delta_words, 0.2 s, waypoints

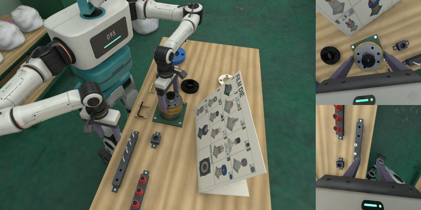R -211 696 386, 0 100 0, -97 0 25, 60. L 42 728 589, 12 99 -7, -49 0 -87, 112. Base. Camera 824, -2 79 61, 100 3 0

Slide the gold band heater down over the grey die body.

R right 0 tipaway 0 L down 1 tipaway 1 open 16 B500500500
